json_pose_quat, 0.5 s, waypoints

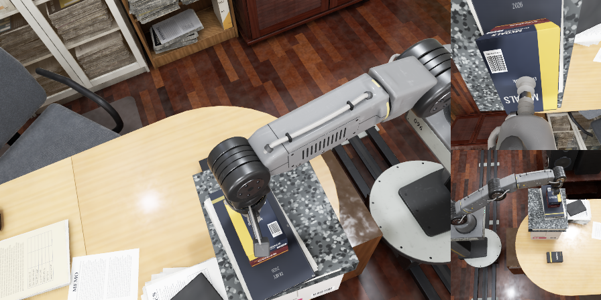R 686 101 1125, 0 1 -100, 99 12 0, 0. Camera 711 367 1811, -3 -53 -85, -93 34 -17
{"arm": {"position": [0.686, 0.101, 1.125], "rotation": [0.001, -0.664, -0.747, -0.003], "gripper": 0.000}}

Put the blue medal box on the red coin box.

{"arm": {"position": [0.686, 0.101, 1.111]}}
